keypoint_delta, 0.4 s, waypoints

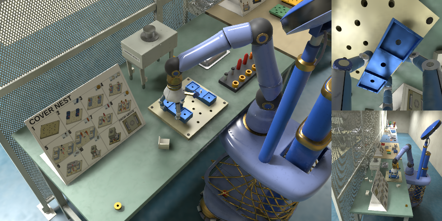R 42 1080 922, 3 100 2, -69 4 -73, 64, tips 0 -39 149, 33 23 148, -34 24 148. Base. Camera 1146, 0 76 65, 100 0 0

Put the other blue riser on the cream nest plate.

R500523500489501490510500512t500518496i495489498m505489498
